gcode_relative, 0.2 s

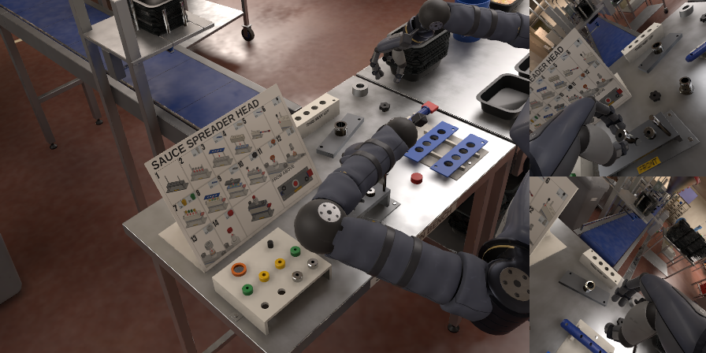R 540 -341 227, 0 0 -100, 100 -9 0, 35, tips 15 22 125, 23 72 126, 6 72 125, -10 40 66, -21 39 60. L 457 -28 135, 0 0 -100, -97 22 0, 16, tips 15 -31 124, 24 -63 125, 6 -62 125, -10 -42 56, -22 -42 51. Base. Camera 6 916 1070, 47 -59 -66, -83 -55 -9

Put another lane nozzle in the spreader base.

T1 G91 G1 X0.0 Y0.0 Z0.0 A0.0 B0.0 C0.0 S35.6
T2 G91 G1 X0.5 Y-0.6 Z-12.1 A0.0 B0.0 C0.0 S1.9
